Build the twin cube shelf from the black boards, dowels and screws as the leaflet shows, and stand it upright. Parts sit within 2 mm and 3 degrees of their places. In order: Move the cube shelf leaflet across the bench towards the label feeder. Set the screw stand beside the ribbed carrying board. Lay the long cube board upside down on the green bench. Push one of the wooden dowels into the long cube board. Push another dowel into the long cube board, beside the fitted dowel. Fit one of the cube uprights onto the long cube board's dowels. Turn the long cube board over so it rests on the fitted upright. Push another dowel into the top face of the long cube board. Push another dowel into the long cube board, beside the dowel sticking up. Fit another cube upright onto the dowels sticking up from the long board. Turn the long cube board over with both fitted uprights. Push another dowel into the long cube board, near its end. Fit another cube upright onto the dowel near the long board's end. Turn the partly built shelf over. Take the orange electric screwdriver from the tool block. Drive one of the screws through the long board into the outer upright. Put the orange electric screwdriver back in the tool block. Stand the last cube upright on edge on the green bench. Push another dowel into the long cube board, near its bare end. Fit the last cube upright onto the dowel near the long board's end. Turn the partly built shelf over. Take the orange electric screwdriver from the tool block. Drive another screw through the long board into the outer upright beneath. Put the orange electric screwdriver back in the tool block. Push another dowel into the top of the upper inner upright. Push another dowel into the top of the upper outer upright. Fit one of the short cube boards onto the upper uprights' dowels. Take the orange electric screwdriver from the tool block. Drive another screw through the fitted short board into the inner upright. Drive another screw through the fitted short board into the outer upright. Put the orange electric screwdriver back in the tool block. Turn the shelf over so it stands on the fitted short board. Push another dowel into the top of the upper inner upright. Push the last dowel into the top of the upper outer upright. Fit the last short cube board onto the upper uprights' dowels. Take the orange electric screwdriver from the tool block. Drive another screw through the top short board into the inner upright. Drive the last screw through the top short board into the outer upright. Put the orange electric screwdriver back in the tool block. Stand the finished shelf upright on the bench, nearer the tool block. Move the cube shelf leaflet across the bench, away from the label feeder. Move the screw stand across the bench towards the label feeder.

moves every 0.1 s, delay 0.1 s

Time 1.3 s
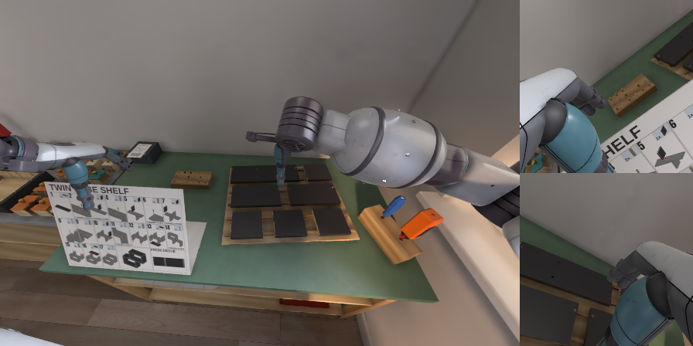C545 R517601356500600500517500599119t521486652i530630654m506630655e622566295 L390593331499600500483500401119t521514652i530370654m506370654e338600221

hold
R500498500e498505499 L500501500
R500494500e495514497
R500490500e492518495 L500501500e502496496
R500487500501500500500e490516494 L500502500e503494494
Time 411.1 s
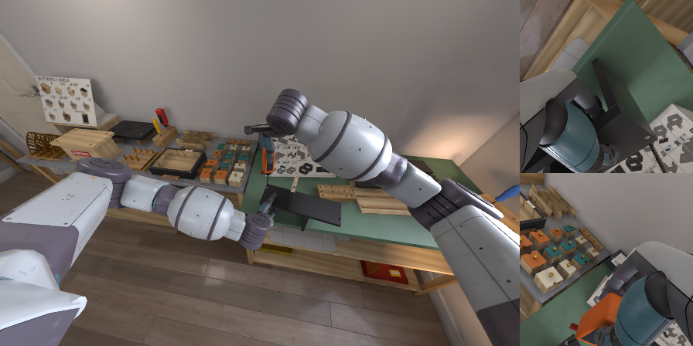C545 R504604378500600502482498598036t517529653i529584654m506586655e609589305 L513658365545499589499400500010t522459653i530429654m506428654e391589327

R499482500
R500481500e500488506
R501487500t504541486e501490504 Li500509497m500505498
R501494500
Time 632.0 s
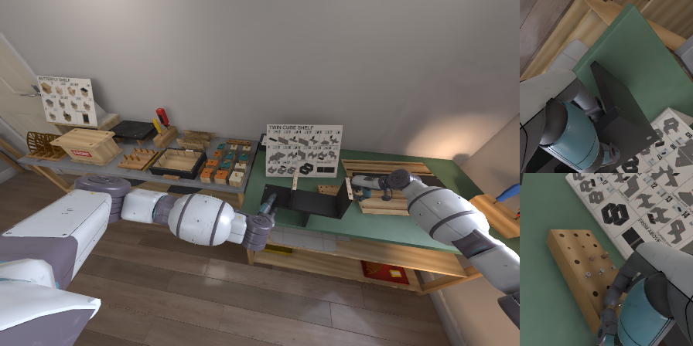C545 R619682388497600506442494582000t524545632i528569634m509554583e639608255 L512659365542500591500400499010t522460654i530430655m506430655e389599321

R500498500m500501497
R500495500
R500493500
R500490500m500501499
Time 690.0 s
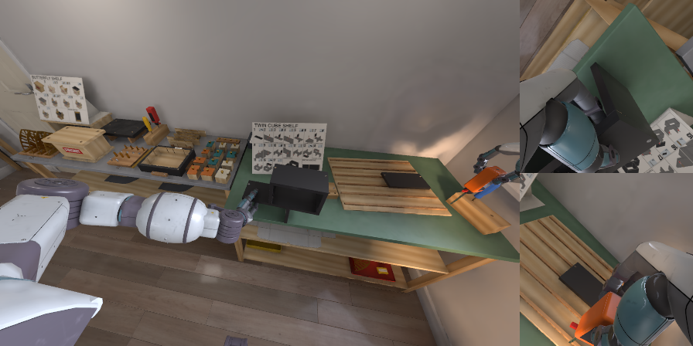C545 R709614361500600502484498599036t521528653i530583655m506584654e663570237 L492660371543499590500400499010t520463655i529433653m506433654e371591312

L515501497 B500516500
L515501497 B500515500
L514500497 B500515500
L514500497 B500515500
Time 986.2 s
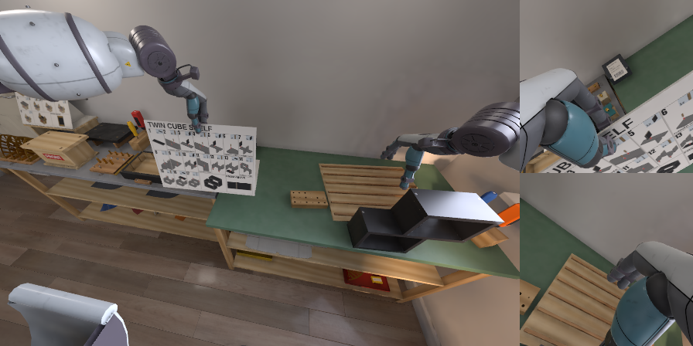C545 R612602356501600502511498599119t521487652i530629654m506629655e667553228 L442583390497598481483481403000t522449652i530432654m507433654e350521301

R497504502t500508502i500495501m500498500
R492509504i500493501m500496500
R485517508500499500500
R479524512t500502500i500497500m500496500
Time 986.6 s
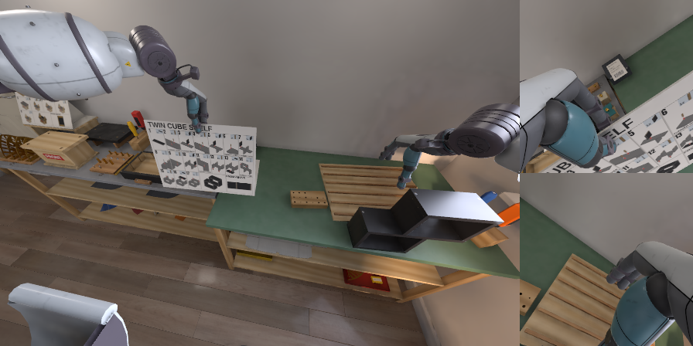C545 R610605357501600502511498599111t521494653i529623655m506626655e666555231 L442583390497598481483481403000t522449652i530432654m507433654e350521301

R473531516500499500500m500496500
R468535518500498500500t500503501i500498501m500499500
R466537519t500513502i500492501m500497500
R467537519t500499500i501500500m500498500e487520532
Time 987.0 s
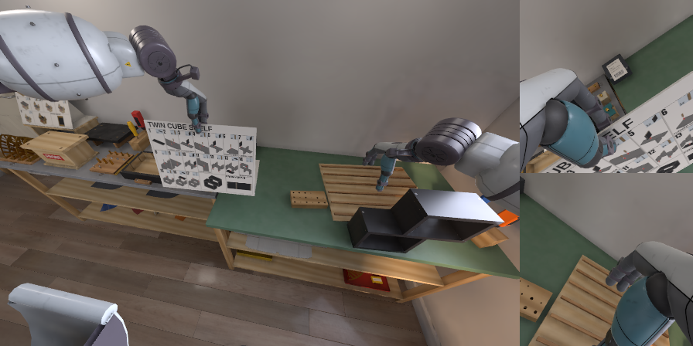C545 R601616362501600501509499600107t521495653i529621655m506623655e664561240 L442583390497598481483481403000t522449652i530432654m507433654e350521301

R467537519501499500500t500505500i500498500e486520532
R467537519501498500500t500493498i500505499
R467539518500498500500
R467537519
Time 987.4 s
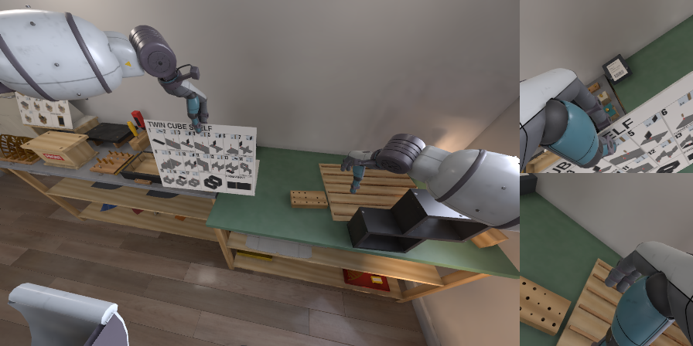C545 R587631370501600501508499600100t521500654i530618655m506621655e658570254 L442584390497598481483481403000t522449652i530432654m507433654e350521301

R467536519501499500500
R467538518501498500500t500499500e478523527
R468538518e477522526
R469538517501498500500e477522524
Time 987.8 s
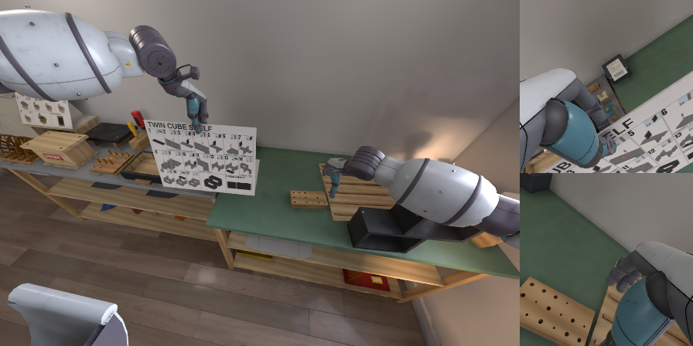C545 R573646378501600501505499600106t521495653i530621655m506621655e649580266 L442584390497598481483481403000t522449652i530432654m507433654e350521301

R474538514
R480535511
R489529506
R495522502
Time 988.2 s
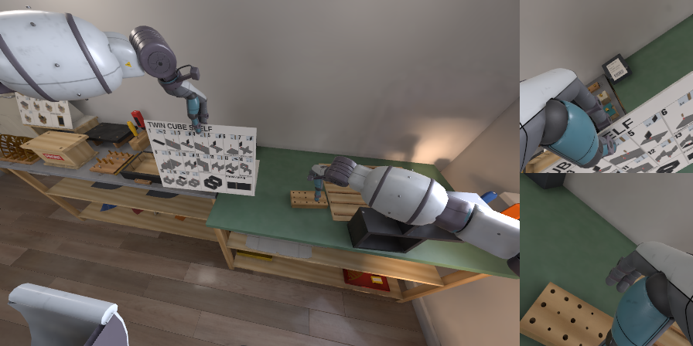C545 R562662385501600501504499600106t521495653i530621655m506621655e640589274 L442584390497598481483481403000t522449652i530432654m507433654e350521301

R499513500
R499505500
R500501500
hold
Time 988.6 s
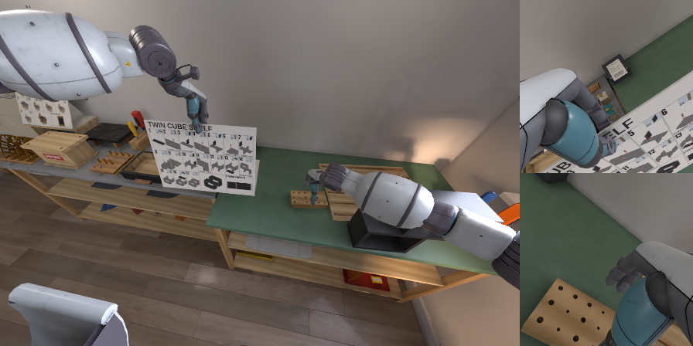C545 R561668386501600502504498600106t521495653i530621655m506621655e638593275 L442583390497598481483481403000t522449652i530432654m507433654e350521301

hold
hold
R500503500
R500507500
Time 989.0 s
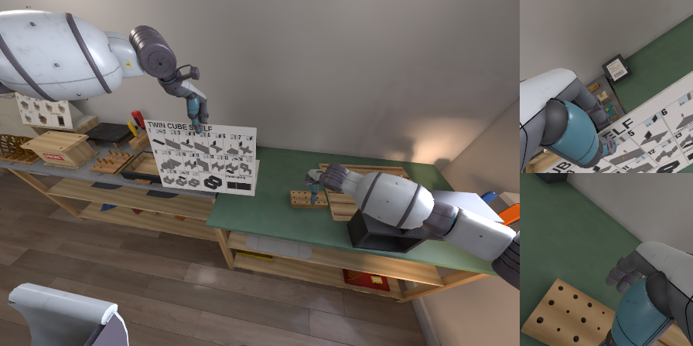C545 R561668385501600502504498600106t521495653i530621655m506621655e638593275 L442584390497598481483481403000t522449652i530432654m507433654e350521301

R500513500499499500500
R501517500e497504501
R501520500e496505501 Lt502469485i499517493
R500520500e496507500
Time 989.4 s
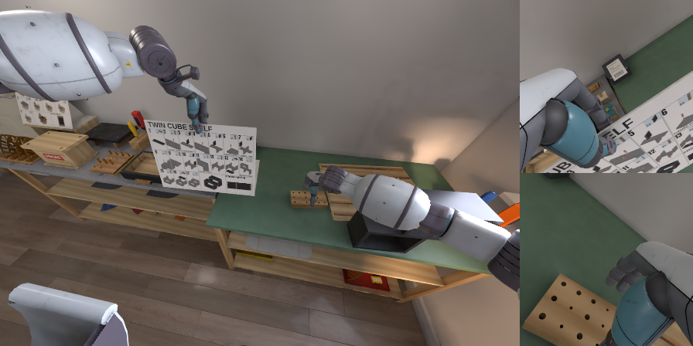C545 R561674386501600501503499600106t521495653i530621655m506621655e637595275 L442584390497598481483481403000t522449652i530432654m507433654e350521301

R500519500
R499517500
R500512500
R500510500
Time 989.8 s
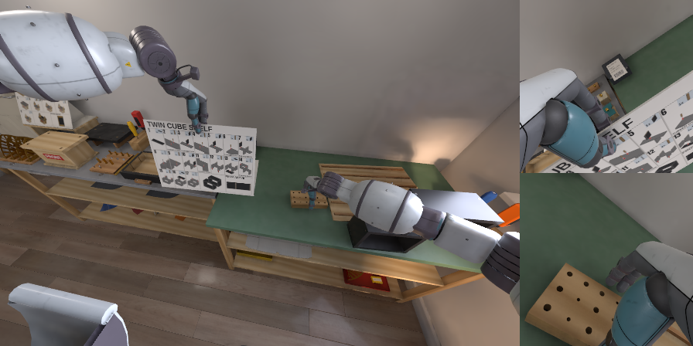C545 R561680386501600501503499600106t521495653i530621655m506621655e635597275 L442584390497598481483481403000t522449652i529432654m507433654e350521301

R500506500
hold
hold
hold
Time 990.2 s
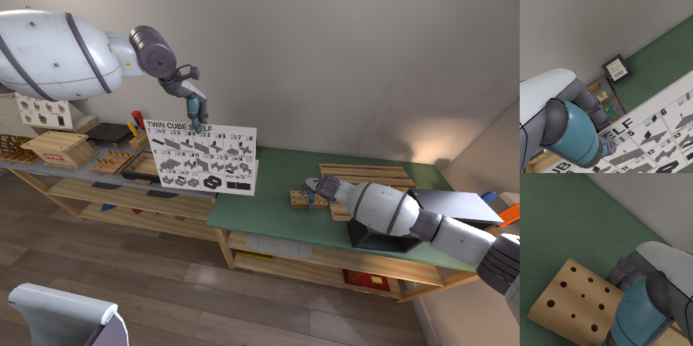C545 R561683386501600501503499600106t521495653i530621655m506621655e634599275 L442584390497598481483481403000t522449652i529432654m507433654e350521301

Rt500504500i500497500m500497500
Rt500506500i500496500m500495500
Ri500496500
Rt500505500i500496500m500495500
